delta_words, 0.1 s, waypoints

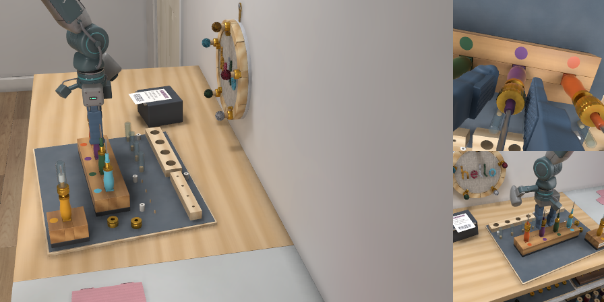R -299 706 1271, 1 100 0, -23 0 97, 33. Base. Camera 822, 2 51 86, 100 -4 0

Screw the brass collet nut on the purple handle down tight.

R left 8 down 1 near 6 ccw 40 tipleft 1 B500500500
